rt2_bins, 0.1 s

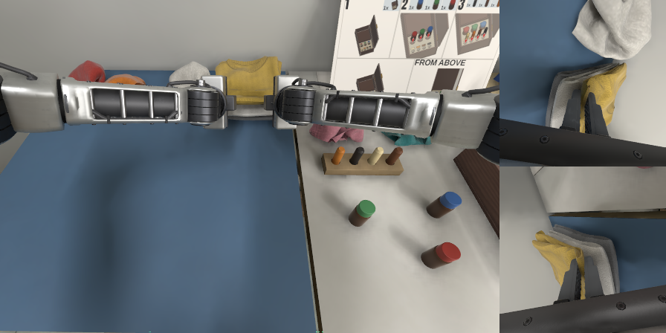R 612 -68 122, 78 11 -61, -62 0 -79, 7. L 612 66 122, 79 -10 -61, 61 0 79, 8. Base. Head 0 55. Camera 112 0 542, 57 0 -82, 0 -100 0

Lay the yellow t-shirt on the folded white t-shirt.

0 129 128 127 128 124 128 242 129 128 127 128 125 128 243 128 128 128 128 128
